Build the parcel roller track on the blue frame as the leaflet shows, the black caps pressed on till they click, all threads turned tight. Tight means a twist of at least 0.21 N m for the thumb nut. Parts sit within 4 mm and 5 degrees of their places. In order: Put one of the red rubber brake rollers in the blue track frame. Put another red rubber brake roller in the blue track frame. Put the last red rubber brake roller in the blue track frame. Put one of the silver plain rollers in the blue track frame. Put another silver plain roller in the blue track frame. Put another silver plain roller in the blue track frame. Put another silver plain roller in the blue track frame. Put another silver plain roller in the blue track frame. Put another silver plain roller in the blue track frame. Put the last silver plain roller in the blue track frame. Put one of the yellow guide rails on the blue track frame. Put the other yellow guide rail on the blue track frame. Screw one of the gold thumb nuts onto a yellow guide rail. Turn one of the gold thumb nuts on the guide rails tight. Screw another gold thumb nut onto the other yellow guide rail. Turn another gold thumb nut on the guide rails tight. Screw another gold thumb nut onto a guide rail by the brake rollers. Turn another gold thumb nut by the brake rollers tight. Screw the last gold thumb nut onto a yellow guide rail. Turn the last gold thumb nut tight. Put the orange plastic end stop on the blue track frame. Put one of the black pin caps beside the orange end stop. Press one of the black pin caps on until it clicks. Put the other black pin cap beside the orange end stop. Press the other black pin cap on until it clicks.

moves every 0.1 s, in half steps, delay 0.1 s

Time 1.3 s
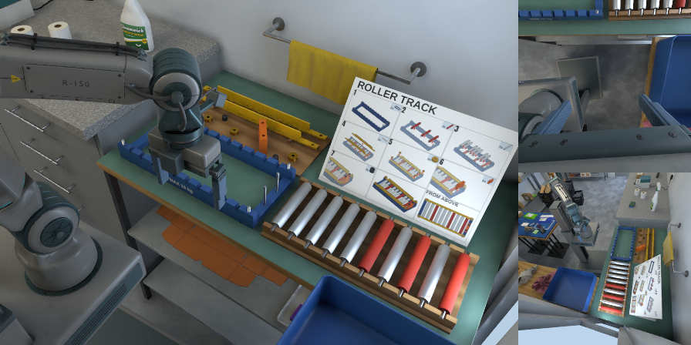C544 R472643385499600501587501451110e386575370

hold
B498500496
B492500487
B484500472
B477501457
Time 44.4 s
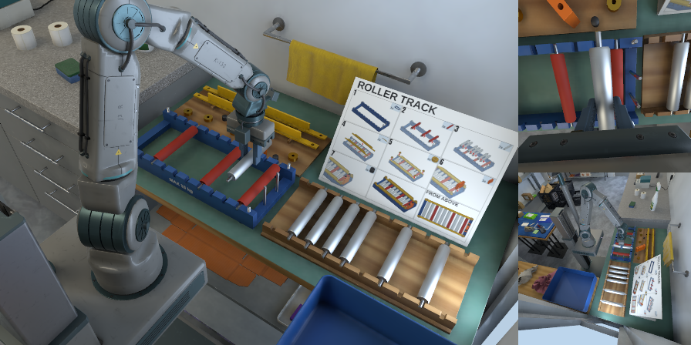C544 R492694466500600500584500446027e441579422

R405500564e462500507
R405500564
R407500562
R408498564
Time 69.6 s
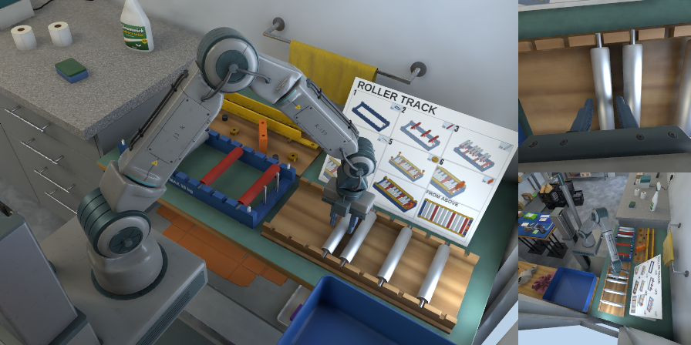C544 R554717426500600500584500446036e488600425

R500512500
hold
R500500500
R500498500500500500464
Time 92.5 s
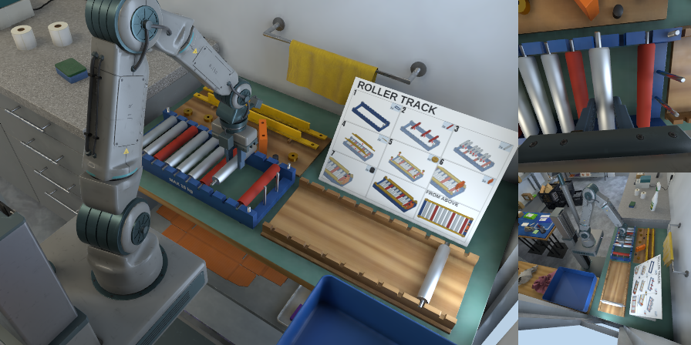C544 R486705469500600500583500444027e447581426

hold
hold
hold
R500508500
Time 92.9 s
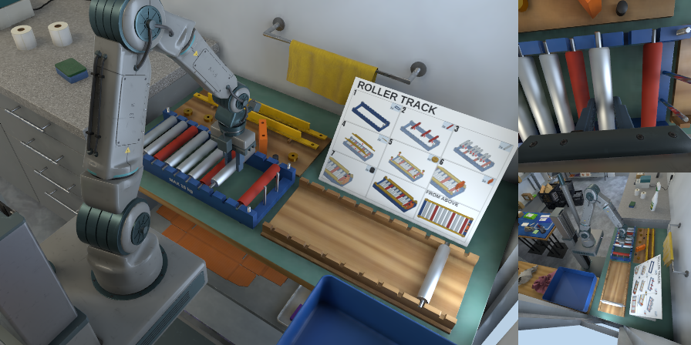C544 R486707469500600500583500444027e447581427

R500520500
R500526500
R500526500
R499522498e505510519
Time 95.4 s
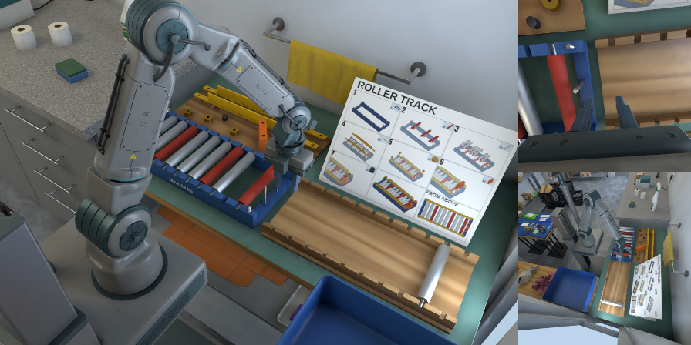C544 R522703446501600500583499445036e463584422

R593500440e552522498
R592500439499500498500e553524497
R593500438e555528493
R593500438500500497500
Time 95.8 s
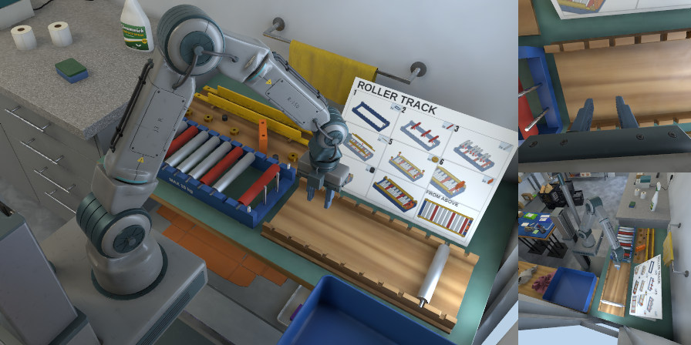C544 R542703434502600499584497445036e474589421

R595500439499500496500
R595498439
R592500439
R593500438499500498500
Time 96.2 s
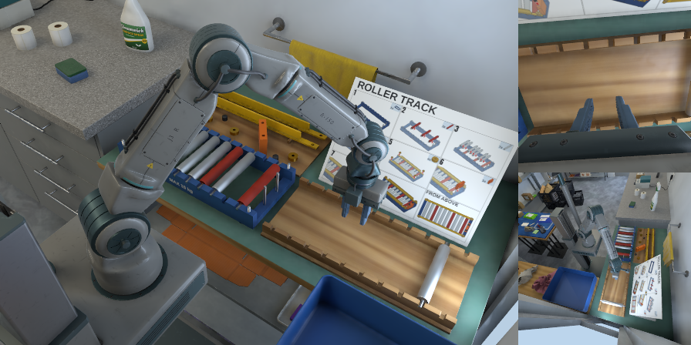C544 R565703419504600498584496446036e490598417

R593500438
R593502438
R593506438498498497500
R593508440
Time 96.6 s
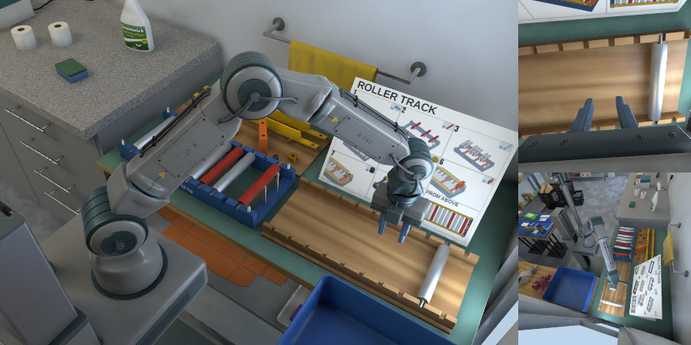C544 R582703408504600498584495446036e500606413

R585512446
R573516451
R550518466500500497500
R528518481
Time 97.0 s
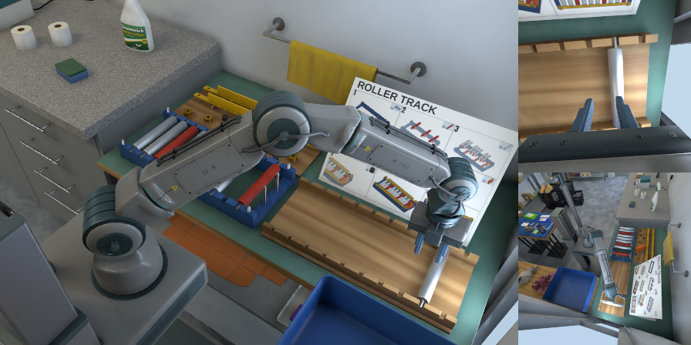C544 R601706396505600497584494447036e515623404

R511510494
hold
hold
hold
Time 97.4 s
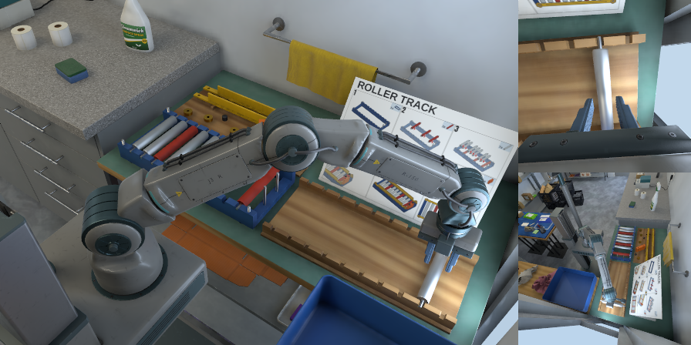C544 R603708395506600497584493447036e516625403

R500500500
hold
R500506500
R502514499
R502528499
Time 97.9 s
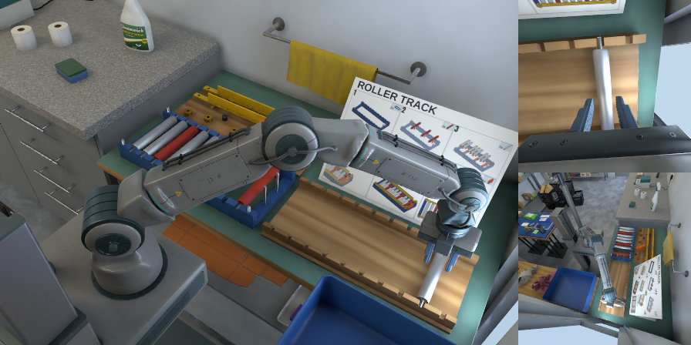C544 R604709395506600497584493447036e516625404

R503542498502500499500
R502546499
R502534499
R500518500
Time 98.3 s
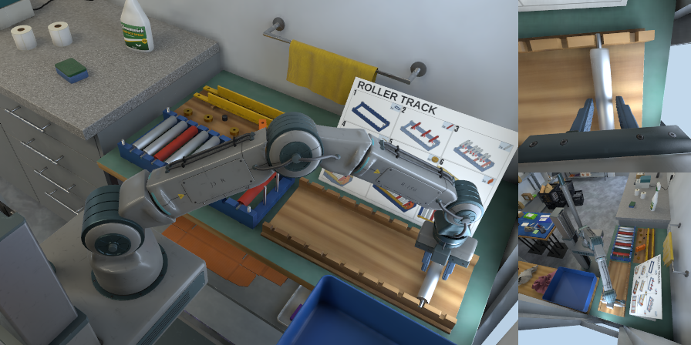C544 R604717394507600497584493447036e518629403

hold
hold
hold
R500500500500500500464
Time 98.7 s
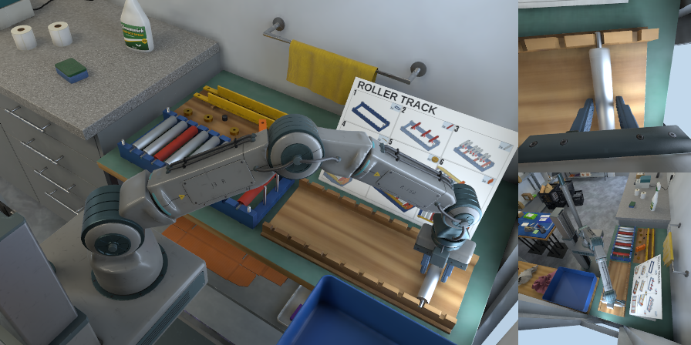C544 R604718394507600497584493447036e518629403

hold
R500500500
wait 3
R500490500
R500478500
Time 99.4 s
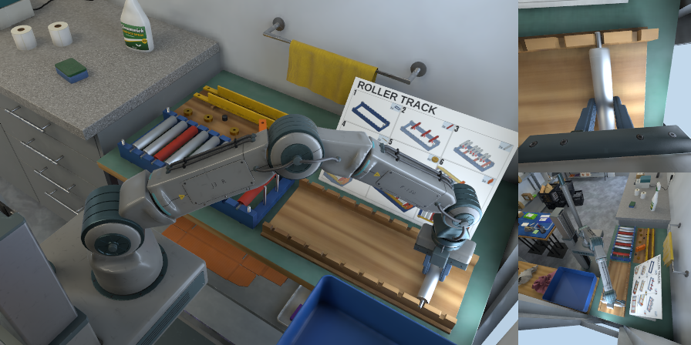C544 R604718394506600498584493447027e518629403

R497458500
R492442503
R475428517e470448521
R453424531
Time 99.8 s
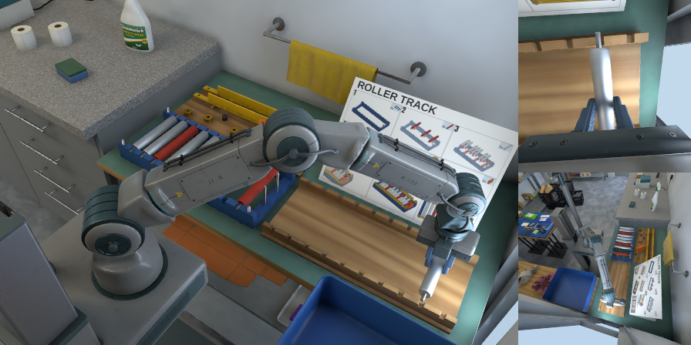C544 R602707395507600498584493447028e514622404

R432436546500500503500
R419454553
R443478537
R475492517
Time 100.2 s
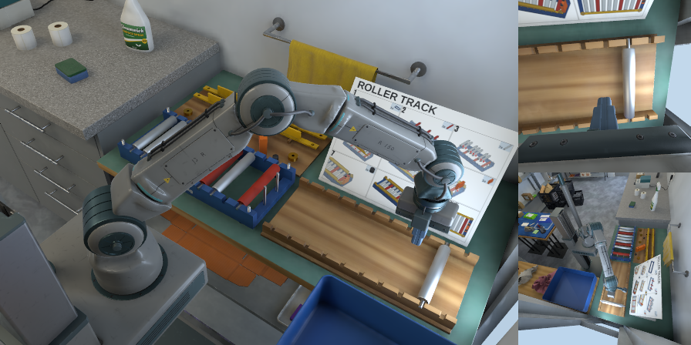C544 R588697405506600498584493447000e502607411

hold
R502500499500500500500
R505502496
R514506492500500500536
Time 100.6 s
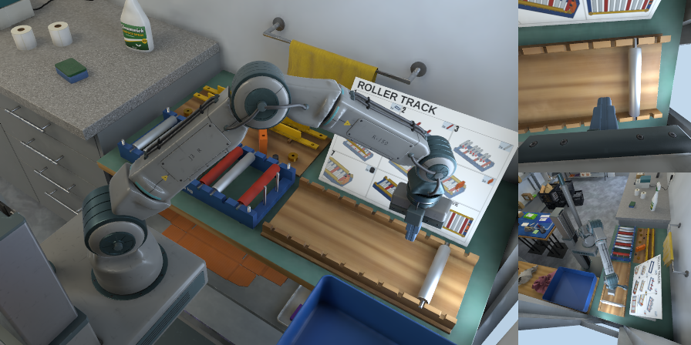C544 R588697405506600497584493447000e502607411

R531514478
R548522468
R559532459
R559540459
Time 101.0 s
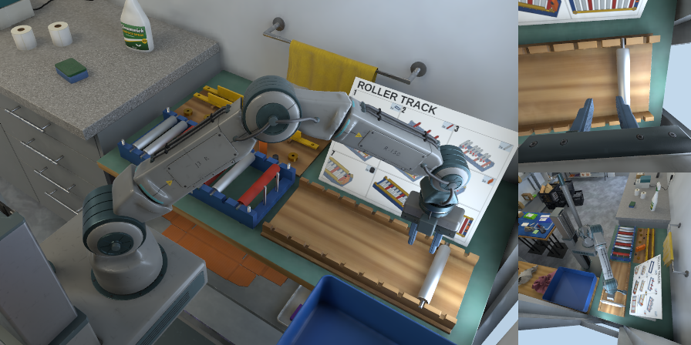C544 R597701398506600497584494447036e510616407

R545538470499500498500
R526532482
R511518494
R503508498
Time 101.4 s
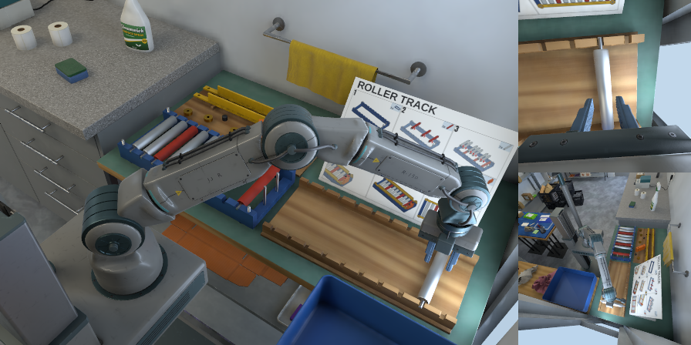C544 R604708394506600497584493447036e516625404

R500500500500500500500
hold
hold
R500506500
R500516500
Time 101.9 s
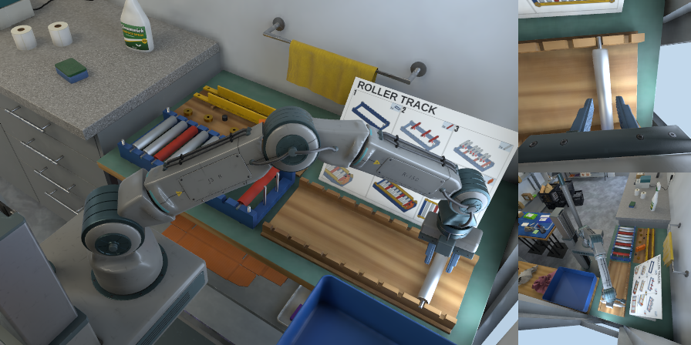C544 R604708394506600497584493447036e516625404

R502530499502500499500
R502544499
R502544499
R502532499
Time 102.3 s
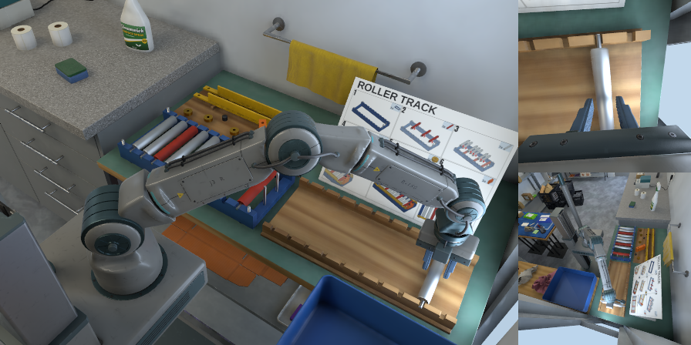C544 R604716394506600497584493446036e518628403

R500516500
hold
hold
R500498500500500500464
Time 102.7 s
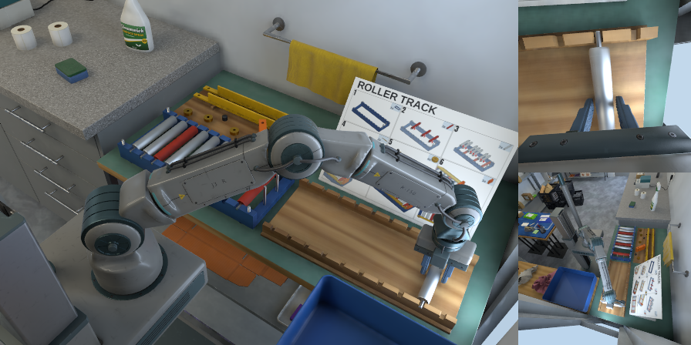C544 R604718394506600497584493447036e518629403

hold
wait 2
R500500500
hold
hold
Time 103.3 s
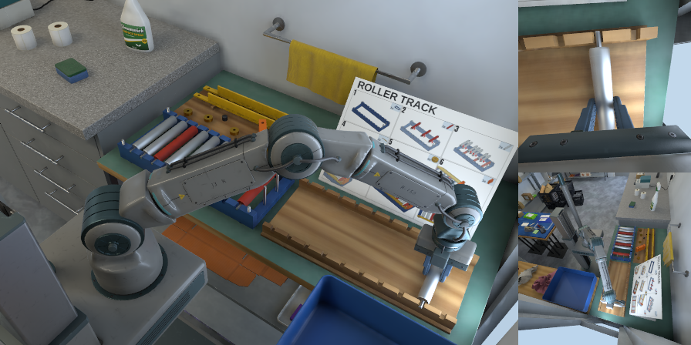C544 R604718394506600497584493446027e518629403

hold
R500490500
R500478500
R498458501
R492444503
R475428517
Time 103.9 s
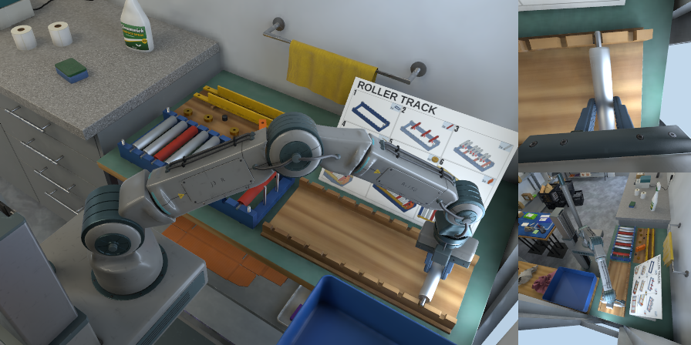C544 R604713394506600497584493446027e516626403

R453424531
R432434546501500502500
R419452553
R413470558500502503500e432430540
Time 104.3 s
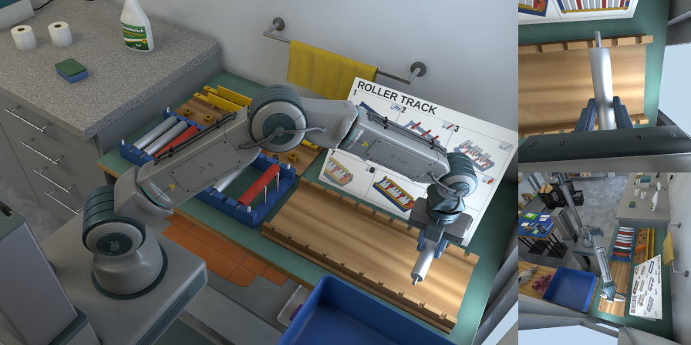C544 R593699401506600498584494446027e505609408

R408482561500502503500e432438540
R407492562
R409494558500500503500
R407496560
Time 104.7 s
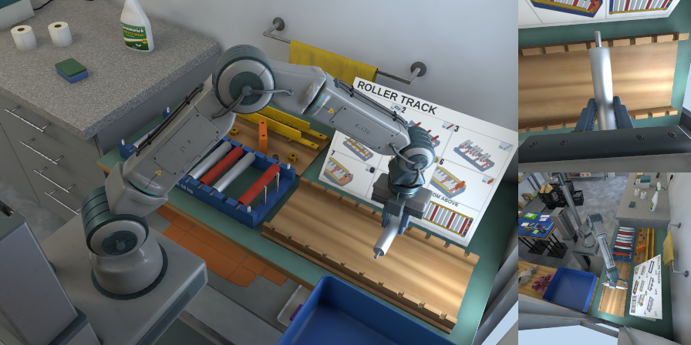C544 R574696413505600498584494446027e490597415

R408498561502500503500
R408500561
R408500561
R407498562500500503500
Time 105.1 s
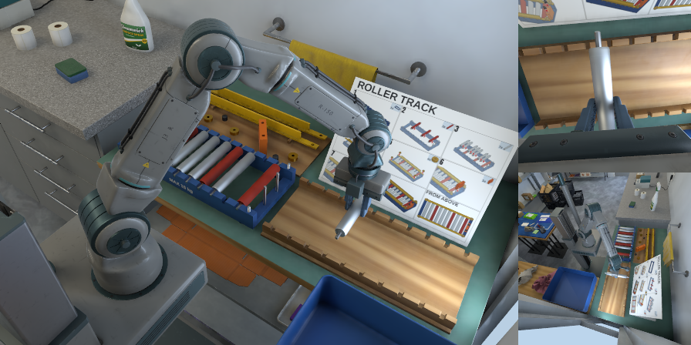C544 R554696425504600499584496445027e477589417

R407498560
R409498558501502502500
R408500561502502503500
R408498561
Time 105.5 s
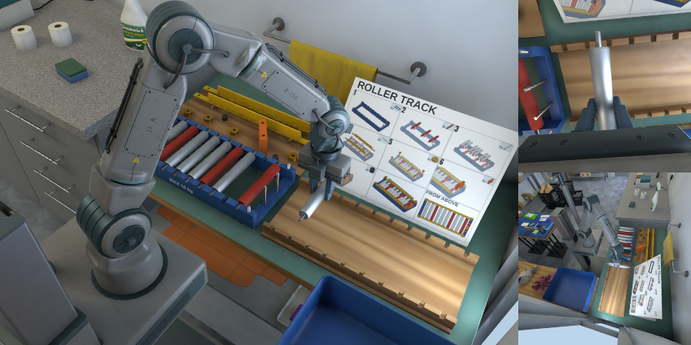C544 R535696437503600499583497445027e465583418

R408500561
R408502561500500503500
R408506561
R409512558501500502500
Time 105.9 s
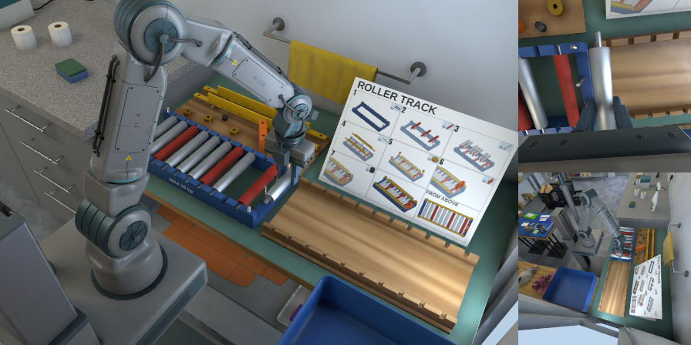C544 R515696450501600499583498444027e455580418

R410518557502500503500
R422530550
R439540542
R461540525
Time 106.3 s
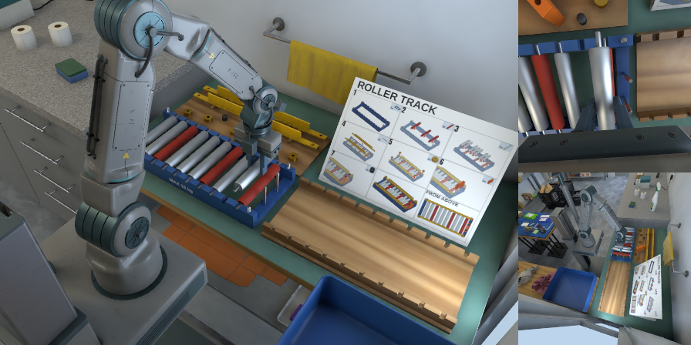C544 R498701461500600500583500444027e451580422

R483530511e500510526
R497516502
R500504500
R500498500500502500500
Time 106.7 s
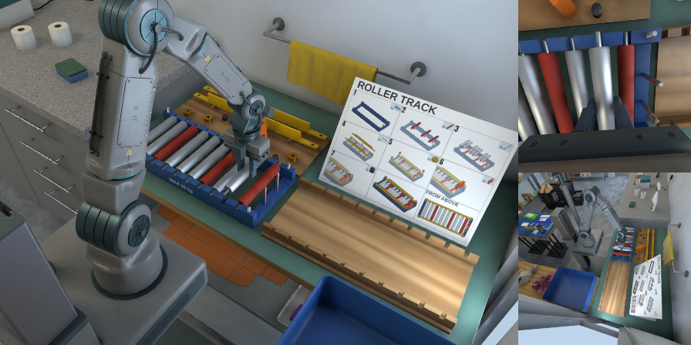C544 R494707463500600500583500445027e451582425

hold
hold
R500510500502500499500
R500520500
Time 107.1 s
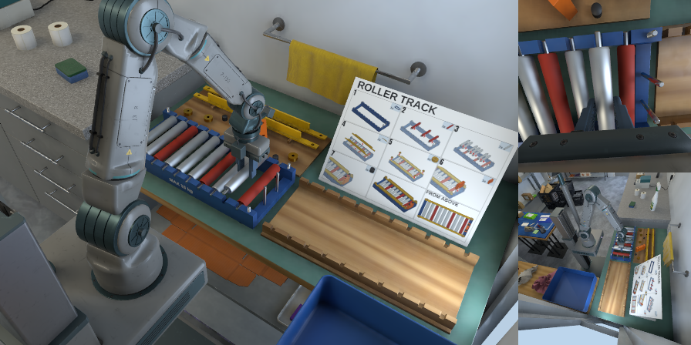C544 R494707463500600500583500444027e451582426

R500526500
R501526502
R500524500
R500518500502500499510
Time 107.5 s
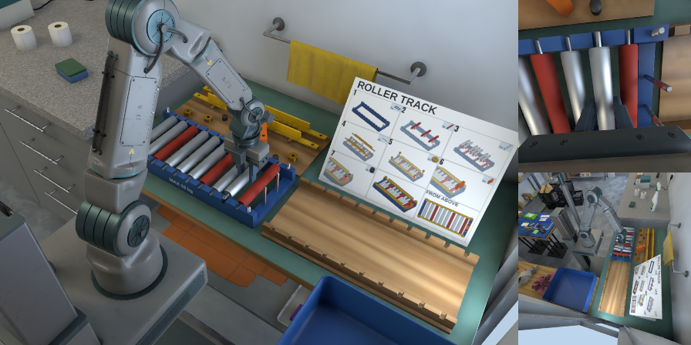C544 R494712464500600501583500444027e454584429

R499510498500500500506
hold
hold
hold
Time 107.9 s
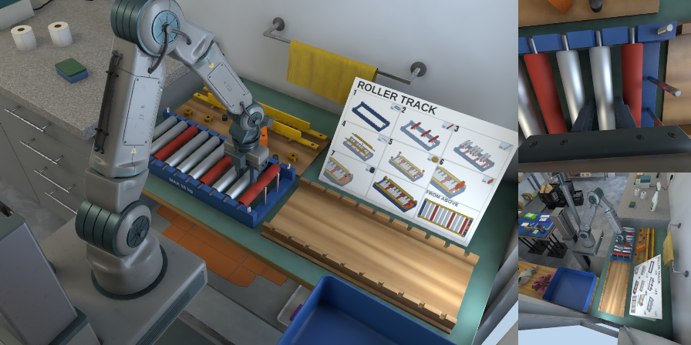C544 R494714463500600501583500444033e454585430

hold
R502490499
R502480499
R501468502
R499462508500496500489
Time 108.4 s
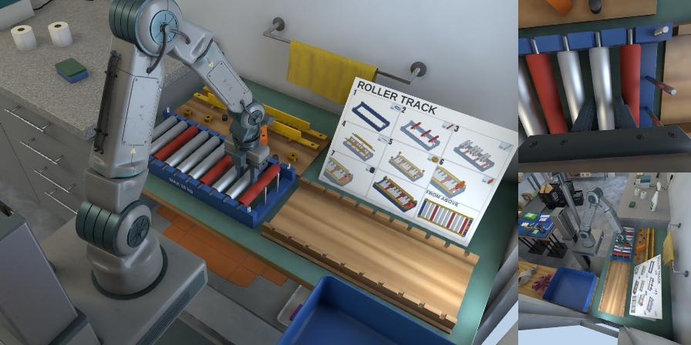C544 R494712463500600501583500444033e453583428

R502464532500482500500
R503472556500466500500
R504484583500450500500
R505488598500440500500
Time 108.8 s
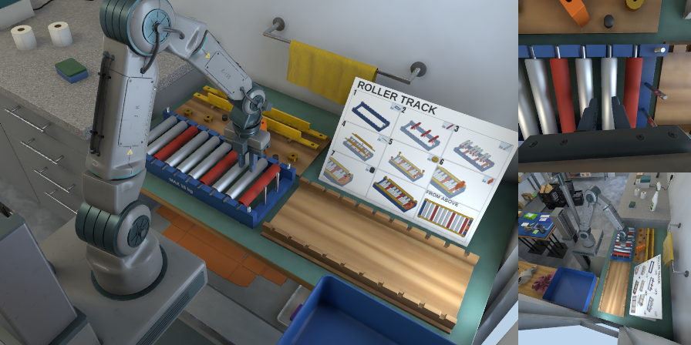C544 R495705471500600501591500459022e452583429

R505492605500434500500
R505496605500434500500
R505500605500434500500
R505500605500434500500
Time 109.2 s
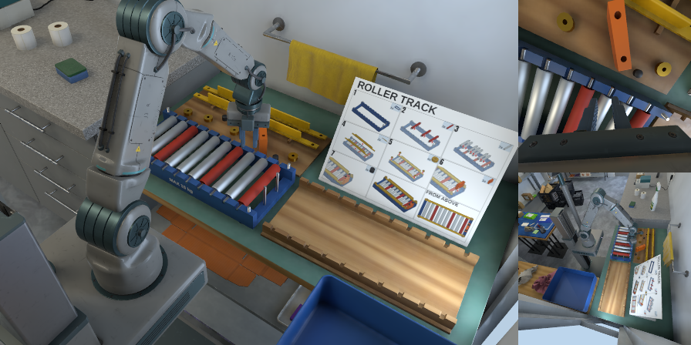C544 R495703493500600500600500505022e457590439

R507500606500434500500
R505500608502434499500
R504502606502434499500
R504504603500436500500
